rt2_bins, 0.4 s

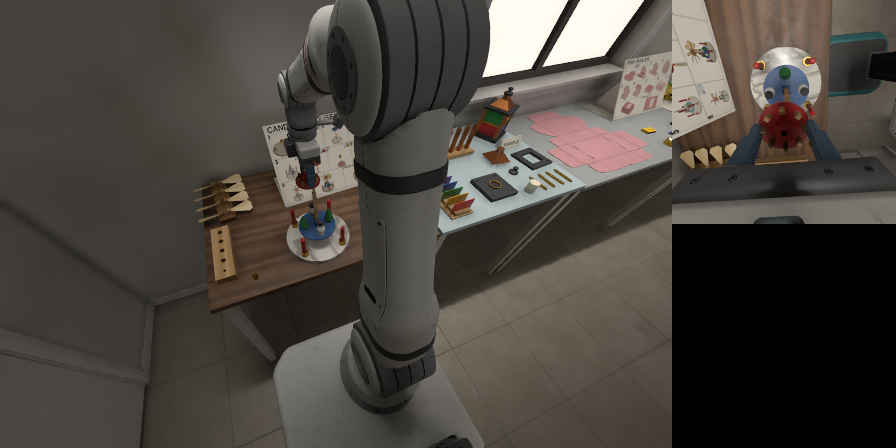R 520 6 282, 0 1 -100, -100 0 0, 57. Base. Camera -5 123 728, 59 -22 -78, -36 -93 0

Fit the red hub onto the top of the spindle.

0 123 120 120 128 128 130 141 128 128 128
